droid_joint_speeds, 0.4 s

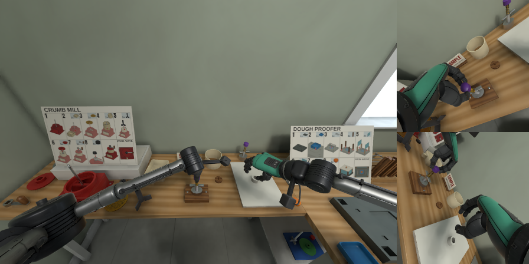R joints 27 81 -42 127 48 -29 11, 463 -226 173, 38 0 -93, 69 67 28, 29, tips 15 25 124, 24 69 125, 7 69 126, -9 40 66, -21 39 59. L joints 55 23 -68 105 22 -90 69, 485 0 135, -1 -1 -100, -100 -4 1, 22, tips 15 -28 124, 23 -66 125, 6 -65 125, -10 -40 60, -21 -40 54. Torso joints 319. Base. Camera 115 -2 596, 84 -1 -54, -1 -100 0

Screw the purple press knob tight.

[0.00, 0.00, 0.00, 0.00, 0.00, 0.00, 0.00, 0.70, 0.000, 0.000, 0.000, 0.000, 0.000, 0.000, 0.000, 0.000, 0.000, 0.000, 0.000, 0.000, 0.000, 0.000, 0.000, 0.15, 0.39, 0.01, -0.14, 1.25, 1.09, -2.15, 0.93, 0.000, -0.005, -0.003, 0.002, 0.005, -0.002, 0.000, 0.000, 0.000, 0.000, -0.004, -0.006, -0.001, -0.003, -0.006, 0.000, 0.000, 0.000, 0.000]
